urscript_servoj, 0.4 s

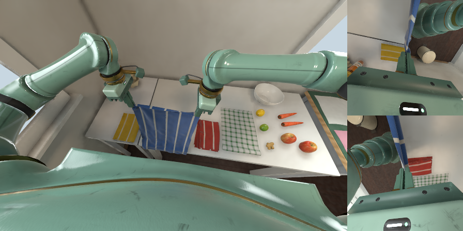R joints 88 27 -96 114 117 -94 25, 348 -53 345, -8 10 -99, 100 1 -8, 2. L joints 52 52 -50 124 129 -131 21, 346 223 358, -8 -11 -99, -100 1 8, 2. Torso joints 480. Base. Head 8 60. Camera 93 10 745, 50 7 -87, 14 -99 0
servoj([1.5385, 0.4766, -1.6755, 1.9954, 2.0353, -1.6464, 0.4378]) # right
rq_move(250) # right
servoj([0.9053, 0.9130, -0.8756, 2.1709, 2.2444, -2.2886, 0.3601]) # left
rq_move(251) # left
set_torso([0.480])
set_base([0.000, 0.000, 0.0000])
set_head([0.1402, 1.0461])

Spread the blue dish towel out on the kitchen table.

servoj([1.5079, 0.4503, -1.6586, 1.8344, 1.9321, -1.6409, 0.3154]) # right
rq_move(255) # right
servoj([0.8754, 0.8094, -0.8158, 2.0121, 2.0655, -2.2849, 0.2176]) # left
rq_move(255) # left
set_base([0.000, 0.000, -0.0001])
